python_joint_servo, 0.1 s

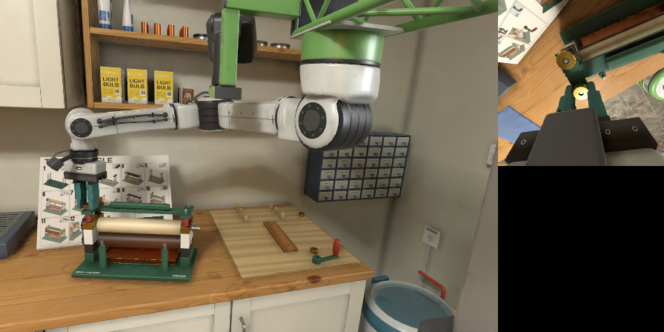R joints -23 87 -96 79 89 -83 126, 686 520 1093, 0 0 -100, -41 -91 0, 24. Torso joints 578. Base. Camera -210 300 1423, 94 -25 -23, -24 -97 6
arm.servo_j([-0.401, 1.524, -1.682, 1.382, 1.548, -1.453, 2.205])
arm.gripper.move(0.024)
torso.move(0.578)
base.move(0.000, 0.000, 0.000)

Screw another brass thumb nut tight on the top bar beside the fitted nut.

arm.servo_j([-0.399, 1.507, -1.659, 1.382, 1.527, -1.472, 2.627])
arm.gripper.move(0.039)
